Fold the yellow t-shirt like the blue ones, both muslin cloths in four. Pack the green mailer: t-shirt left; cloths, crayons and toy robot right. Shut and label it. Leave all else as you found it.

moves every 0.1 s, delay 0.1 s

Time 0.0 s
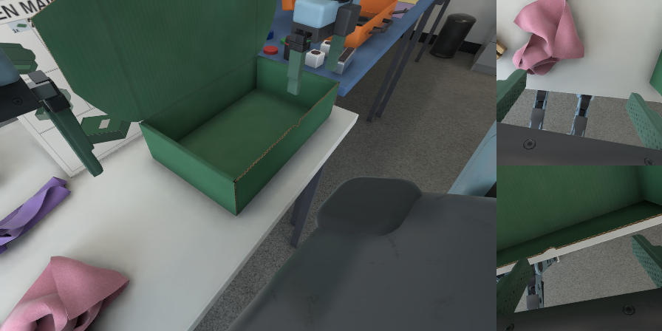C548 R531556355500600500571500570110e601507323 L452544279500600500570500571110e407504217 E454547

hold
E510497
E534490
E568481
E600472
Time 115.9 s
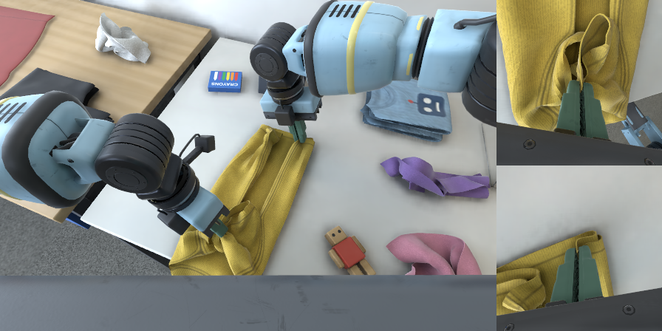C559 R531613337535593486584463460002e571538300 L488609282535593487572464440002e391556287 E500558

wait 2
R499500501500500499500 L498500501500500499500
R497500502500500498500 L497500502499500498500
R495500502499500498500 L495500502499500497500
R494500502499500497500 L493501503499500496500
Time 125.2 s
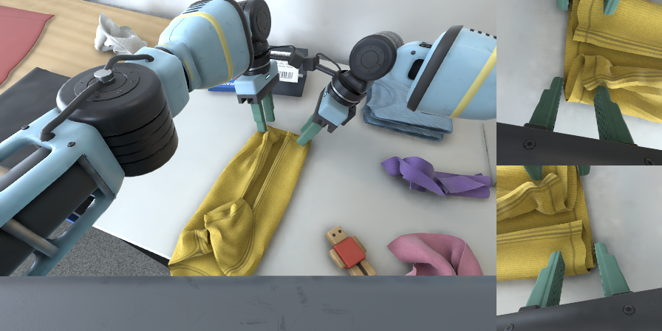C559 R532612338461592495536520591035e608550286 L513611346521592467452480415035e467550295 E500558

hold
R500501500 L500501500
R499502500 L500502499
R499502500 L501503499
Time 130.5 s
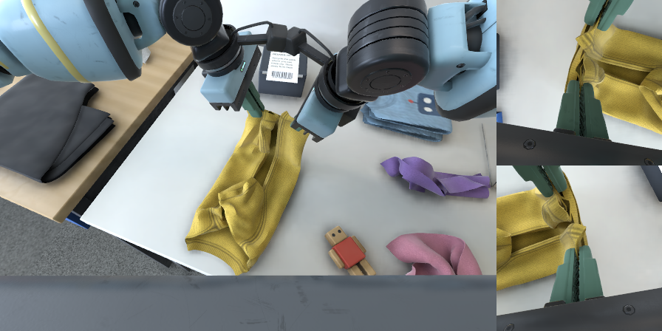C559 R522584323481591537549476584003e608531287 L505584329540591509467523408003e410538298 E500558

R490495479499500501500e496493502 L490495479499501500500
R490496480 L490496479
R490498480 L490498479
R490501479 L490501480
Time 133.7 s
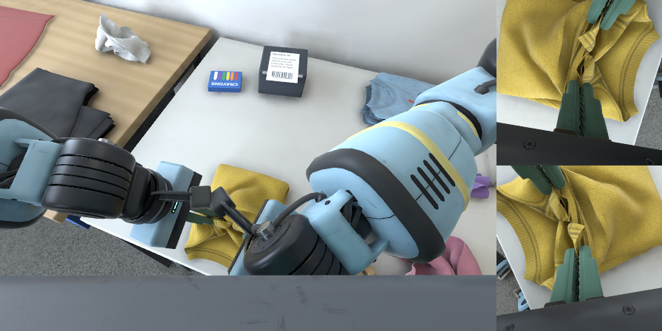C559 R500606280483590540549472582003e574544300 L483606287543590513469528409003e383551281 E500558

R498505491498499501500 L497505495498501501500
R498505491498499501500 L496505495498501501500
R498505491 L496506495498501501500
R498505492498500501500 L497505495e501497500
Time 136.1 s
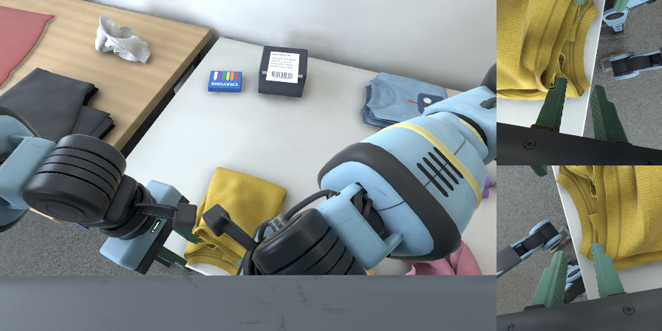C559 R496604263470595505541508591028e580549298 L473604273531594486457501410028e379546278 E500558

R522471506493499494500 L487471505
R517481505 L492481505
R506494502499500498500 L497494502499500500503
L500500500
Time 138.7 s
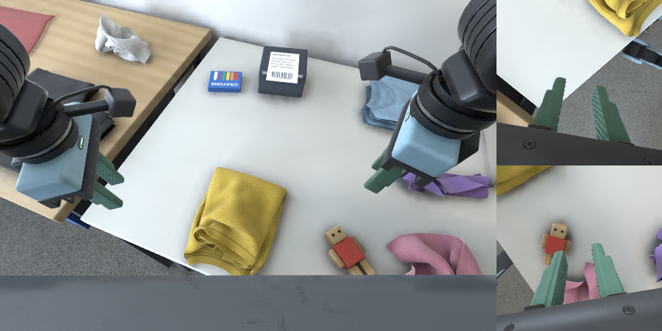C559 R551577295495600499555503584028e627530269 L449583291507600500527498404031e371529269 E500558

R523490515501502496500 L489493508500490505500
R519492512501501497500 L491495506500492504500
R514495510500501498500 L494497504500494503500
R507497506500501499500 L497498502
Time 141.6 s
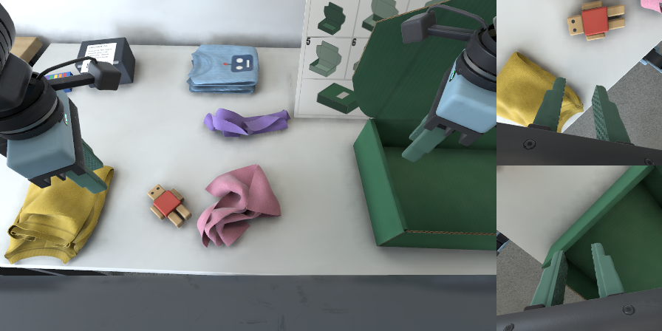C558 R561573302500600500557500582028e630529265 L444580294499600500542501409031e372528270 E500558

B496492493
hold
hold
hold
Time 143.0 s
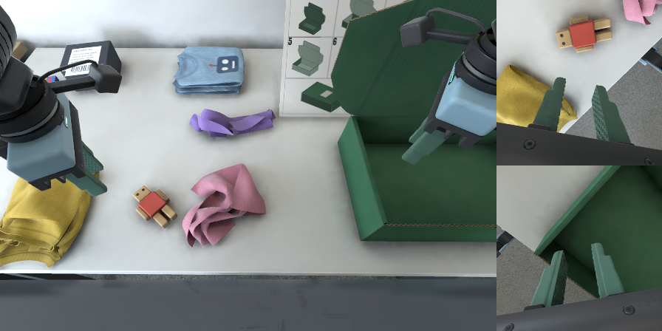C558 R561573302500600500557500582028e630529266 L444580294500600500542500409031e371528269 E500558

hold
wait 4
R497500499501498500500 L500500501500498500500
R493500498503496499500 L500501503500495500500
R490501498505495499500 L500502505500492500500
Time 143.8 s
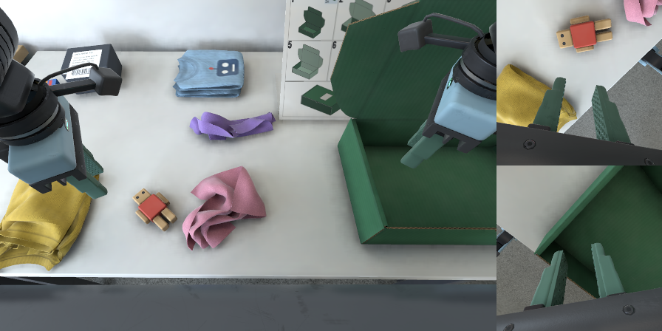C557 R561573301500600501556499583028e629529266 L444580294500600500544500410031e371528269 E500557

R487501498506494499500 L501502506500490500500
R484503496507492499500 L502502507500488500500
R481504495508491499497 L502503507500487500500
R479505495508490498500 L502504507500487500500
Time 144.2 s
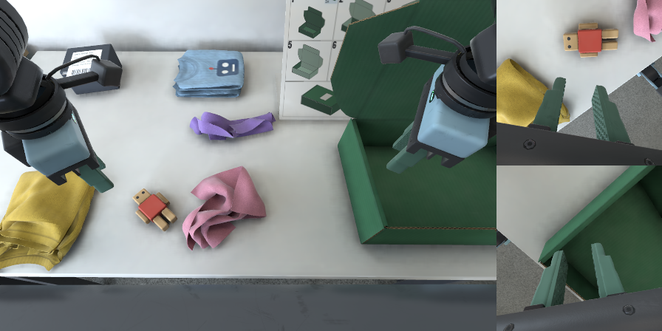C557 R554574300501599511547489588028e627529269 L445581297499600500557501418031e372528270 E500557

R478505496508490498500 L502504507500486499500
R477507496508490499500 L503504508500486499500
R476508495509490499500e483498516 L503505507500486500500
R476508494509490498500e482495517 L504505507500486500500
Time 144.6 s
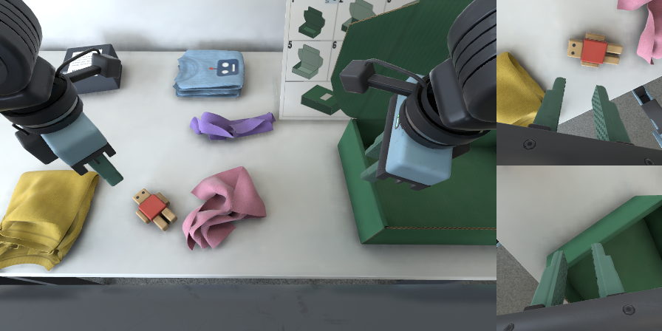C557 R544577298502597524533477592028e621529275 L446583300500600500573500432031e373529272 E500557

R475508495509490498500e478497519 L504505506500485500500
R474508495509491499500 L504505505500486499500
R474509495509493499500 L504505506500486499500
R474511495510497500500 L505506506499487498500
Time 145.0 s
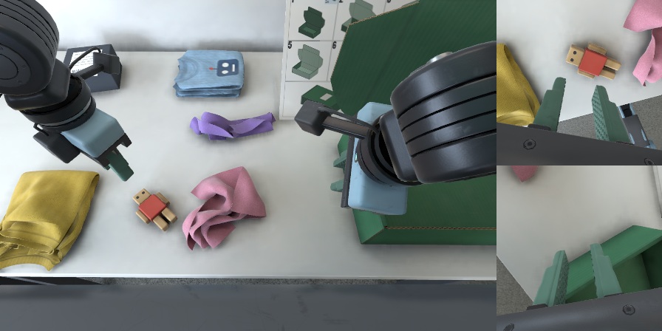C557 R533580296500593537519463591025e612528284 L448585303501600500586499449031e375530274 E500557

R474511497510501501500 L506507505499487497500e502500502
R483507498506501501500 L507507505499487496500
L507506505500488497500
R500500500 L505504502500493498500
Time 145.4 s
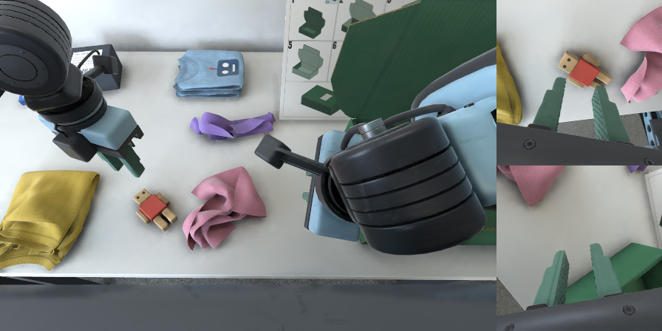C558 R525584295500588548519453586025e599530292 L451589305505600499595495470031e377531276 E500557

hold
hold
hold
hold
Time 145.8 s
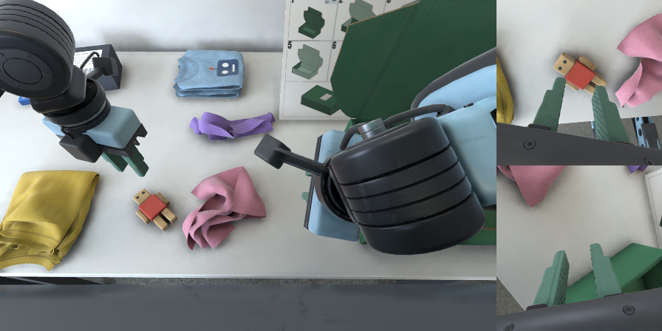C557 R524584295500588548519453586025e599530292 L451589305506600499596494471031e376531275 E500557

R492502500501499499500 L501501501500499500500
R483505499502498499500 L502502501500497500500
R475507498502496498500 L502503502500496499500
R470509498502495497500 L502503502500495498500
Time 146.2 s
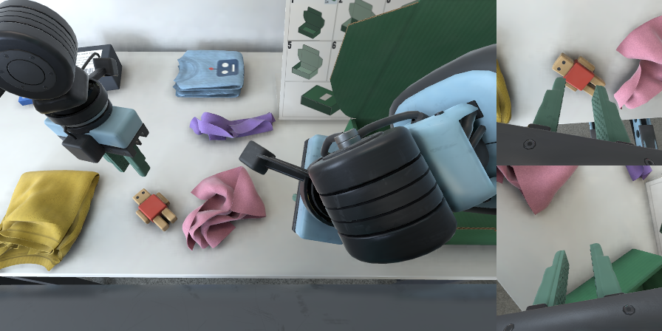C558 R518586295500587549515451586025e590530295 L452590306507600499597493475031e377532276 E500557

R467511498502495497500e459503512 L503503502500494498500
R468513497503494497500e459502509 L504504502500493498500
R473513496505495498500 L505504502500493498500
R479513496506498499500 L505504502499493498500
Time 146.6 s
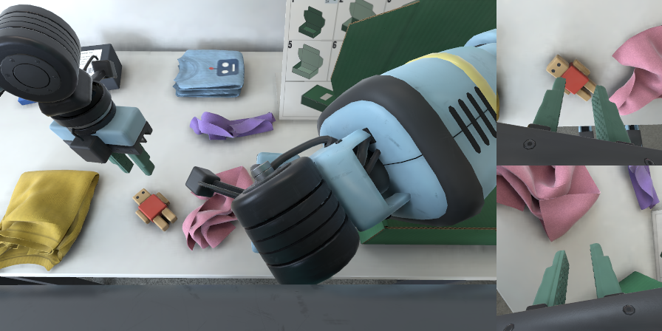C558 R506590294500585553507447585025e577531299 L453591306510600500598491483031e377533276 E500557

R484514497508502502500 L505505502499494498500
R487514497510505505500e471505501 L505505502500494499500
R490514496511506506500e468498499 L505505502500495499500
R492514496511506506500e465493497 L505505501499495499500
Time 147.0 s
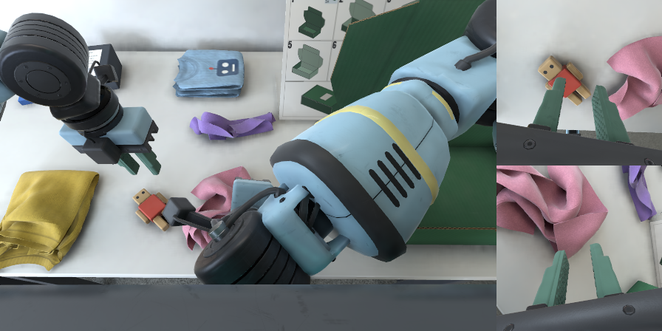C558 R499596292499577564513437577025e563535300 L455593307512599500599488493031e377534277 E500557

R494513496510506505500e466495496 L504505501499496499500
R497510497509505504500e470496495 L504503501500496499500
R499509497507504503500e477499496 L503502501500497499500
R500507497505503503500e485505497 L502502501500498499500
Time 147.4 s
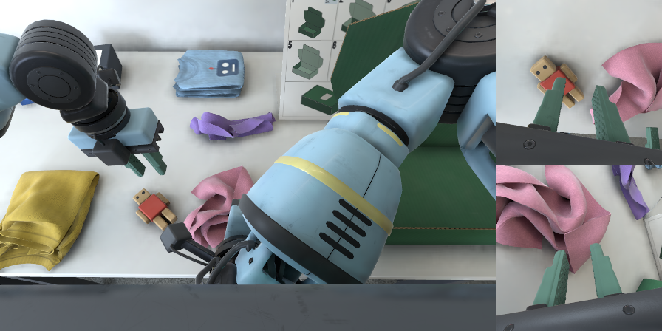C557 R496601291499566575523427565025e549532299 L457595308513599500599487499031e378535278 E500557

Re495505499 L501502501
hold
hold
hold
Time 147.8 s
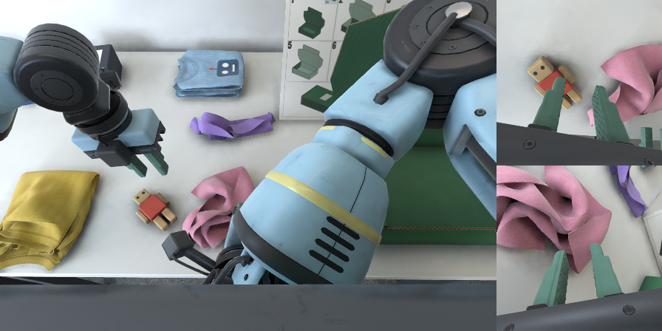C557 R496603290499564577526426562025e545534298 L458596308514599500599486500031e378535278 E500557

R500502502
R500504504
R500505506
R499506507
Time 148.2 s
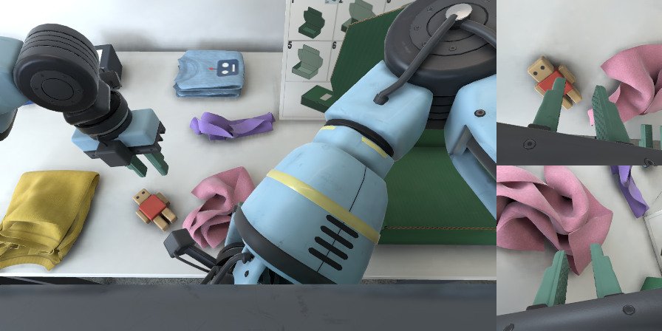C557 R496604292499564577526426562025e546534299 L458596308514599500599486500031e379535278 E500557

R499507507
R500508508
R500507508
R500506507
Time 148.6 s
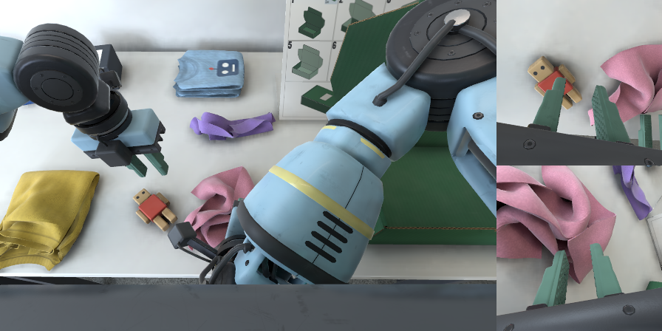C557 R496607295499564577526426562025e547535299 L458596308514599500599486500031e379535278 E500557

R500505506
R500504504
R500502502
hold
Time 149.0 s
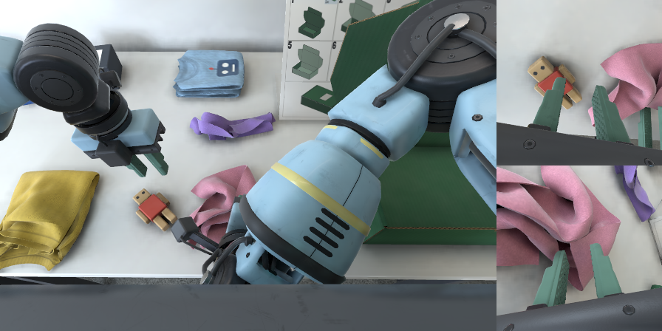C557 R496609297499564577526426562025e548536299 L458596308514599500599486500031e379535278 E500557

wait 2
R500501500500500500492
R499501499500500500484
R499501499
R500501499500500500490
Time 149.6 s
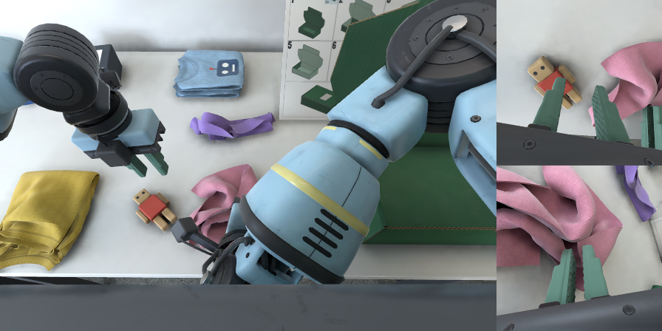C558 R496609297499564577526426562009e548536299 L458596308514599500599486500031e378535278 E500557

R500502499
hold
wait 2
R500500499
hold
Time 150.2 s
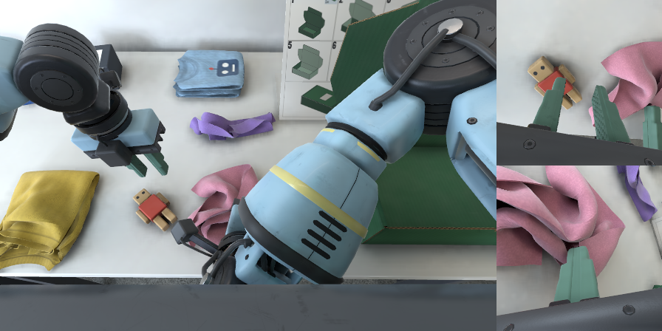C557 R496610297499564577526426562000e547537299 L458596308514599500599486500031e379535278 E500557

hold
hold
R500497500499498498500
R500494500497496496500
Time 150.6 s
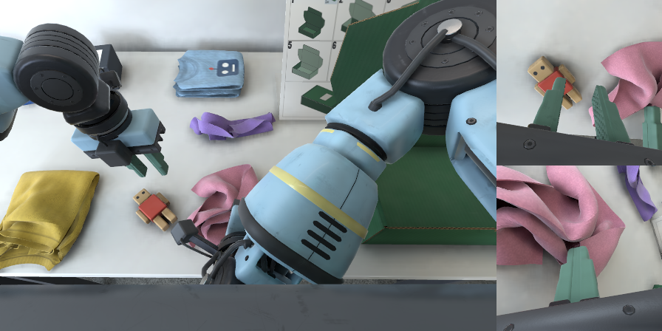C557 R496610296499564577525426562000e547537299 L458596308514599500599486500031e379535278 E500557

R500491500496495494500
R501489500495494493500
R503487501494492492500
R504487502493491492500e513475499
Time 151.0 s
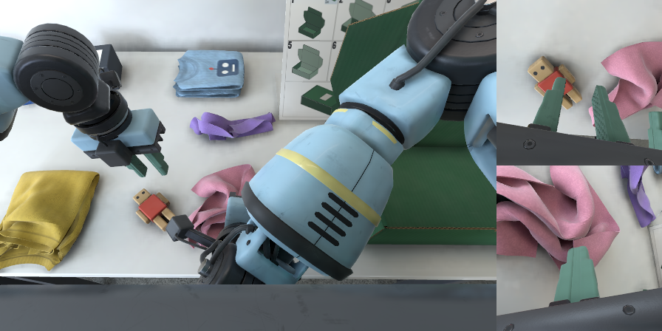C557 R497605297499570571510429570000e551529299 L458596308514599500599486500031e379535278 E500557

R504488502492492495500e520479500
R505488502490495499500e529485500 Le500499500
R508489504488497503500
R510490505488498506500
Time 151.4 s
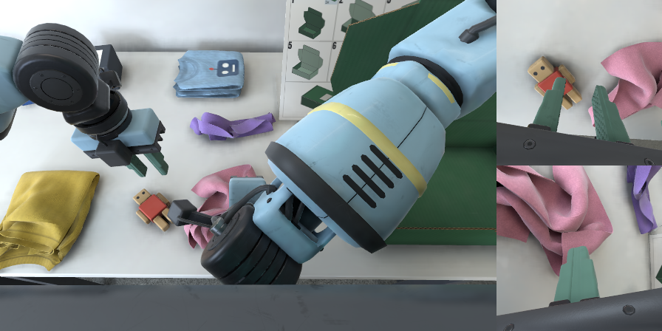C558 R499599298495580560502440580000e563521299 L458595308514599500599486500031e379535278 E500557

R512489507488499507500
R514491508488499507500
R514492508489499507500 L500500500
R513494508491499506500
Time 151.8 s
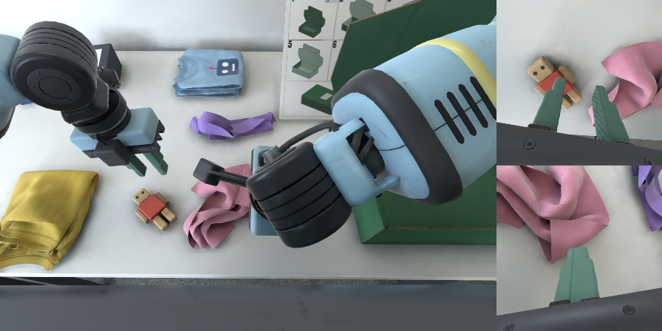C557 R504596301487588546506454589000e579520297 L458595308514599500599486500031e378535278 E500557

R511496507493499504500
R508497505495500503500
R504498503497500502500
hold
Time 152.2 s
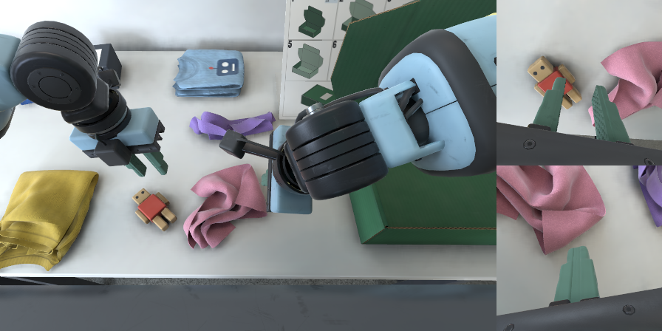C557 R509594303480591537507463593000e593521293 L458595308514599500599486500031e378535278 E500557

hold
hold
R503500500500500500510 L505503500
R506499500499500500509 L509505501500500501500
R509498500498501500500 L513508502500499502500
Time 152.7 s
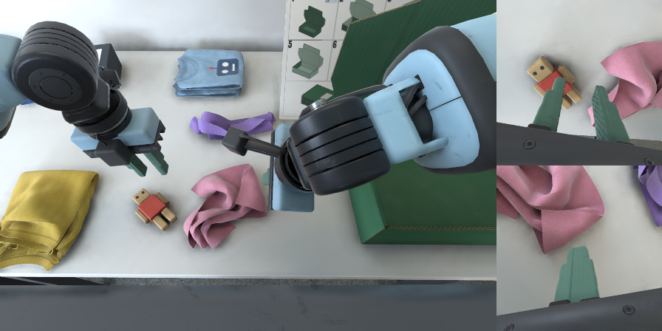C557 R509594303480591537507464593000e594521292 L458595308514599500599486500031e379535279 E500557

R511497500498501500505e511494494 L515510502500499502500
R513496500498500500500 L517512502499500503500
R516494500497500500512 L517513503500500503500
R518494500496501501500 L515515502500500503500
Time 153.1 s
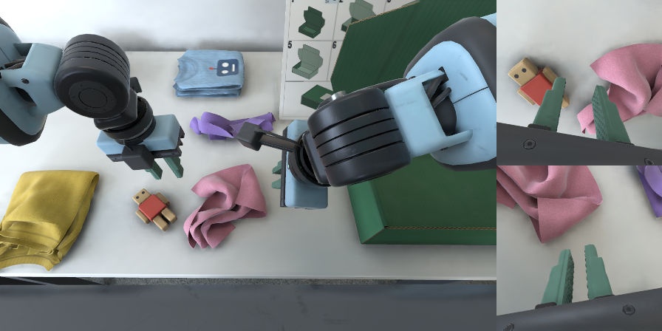C557 R515593303481592534508467594020e601519289 L466601309510600500600490501031e388537286 E500557

R518493500496501501509 L513515501500500502500
R518492500495501501500 L510515500500500501500
R518491501494502502507 L508515500
R518491501494502502500 L506514500
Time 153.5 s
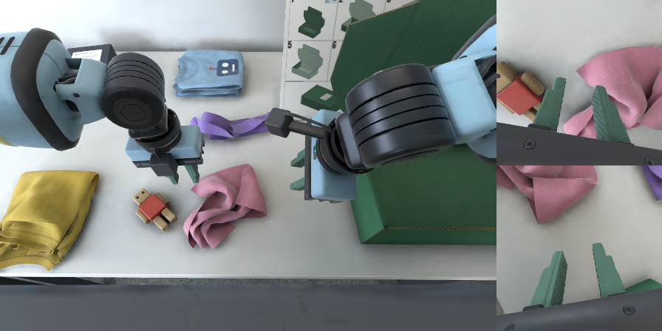C558 R522590303480594529510473596030e608519284 L470607309507600500600493501031e393539289 E500557

R516492501495501502503 L504511500
R512493501496501502500 L502509500e504502502
R509495500497501501500 L501507500
R505497500
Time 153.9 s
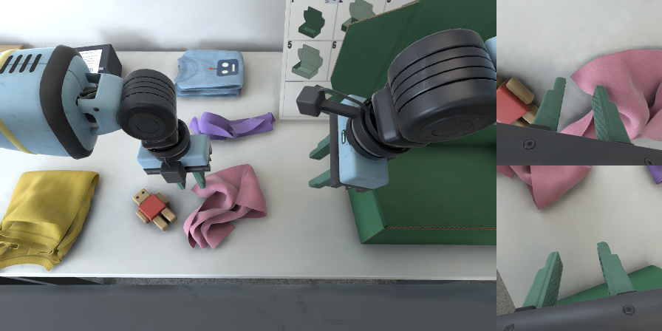C557 R529586303477595522512481597040e616519278 L472612309507600500600493501031e395542290 E500557

hold
hold
hold
L499502500
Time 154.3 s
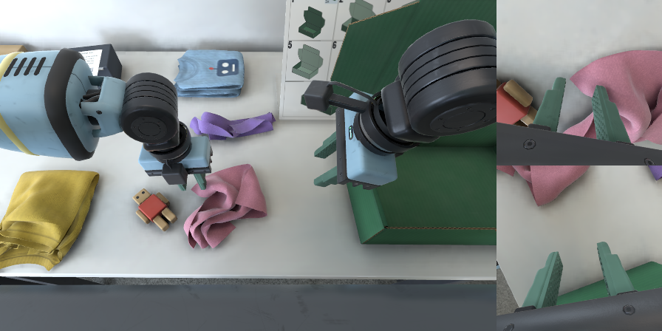C557 R530585303477595521513482597040e618519277 L472613309507600500600493501031e395542290 E500557

L498505500
L498507500
L498507500
L498507500
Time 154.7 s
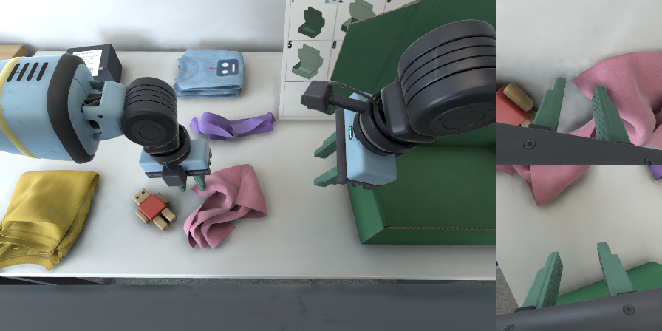C557 R530585303477595521513482597040e618519277 L472615309507600500600493501031e394544290 E500557

L498506500
hold
hold
hold
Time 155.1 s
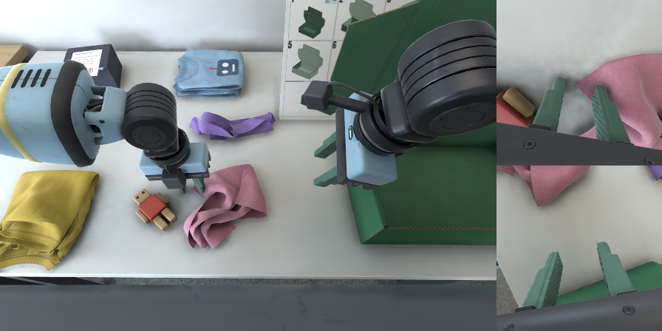C557 R530585303477595521513482597040e618519277 L471617309507600500600493501031e394544290 E500557

hold
L500501500
L500502500
L501503500
hold
L500502500
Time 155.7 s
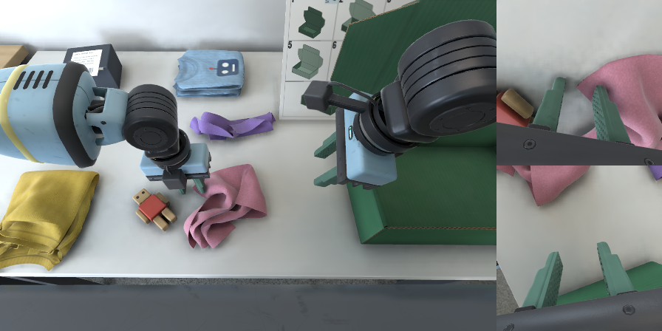C557 R530585303477595521513482597040e618519277 L471617310507600500600493501031e394545290 E500557

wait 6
L501502500500500500495
hold
L502501500500500500490
L502501500
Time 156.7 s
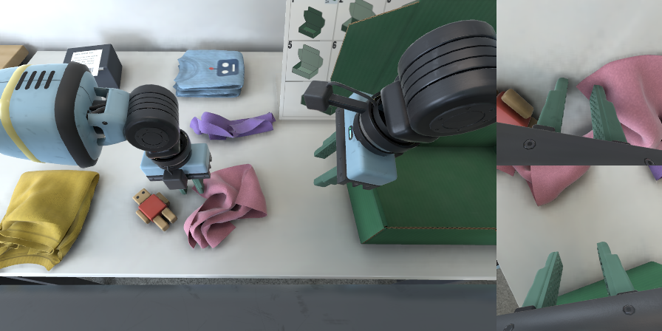C557 R530585303477595521513482597040e618519277 L471617310506600500600494501026e395545290 E500557

L503501500500501499494
hold
L502501500500500500495
L502502500
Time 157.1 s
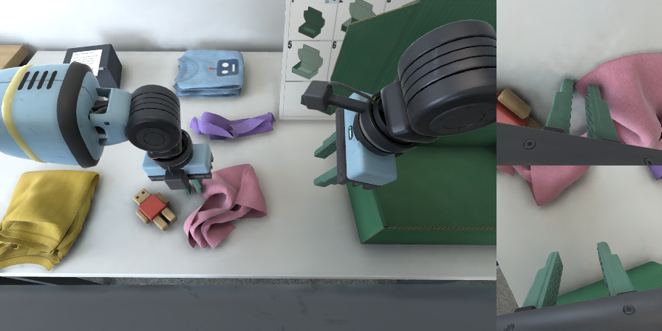C557 R530585303477595521513482597040e618519277 L472617310507600500600493500010e396545291 E500557

L502502500500500500497
hold
L501501500500500500495
hold
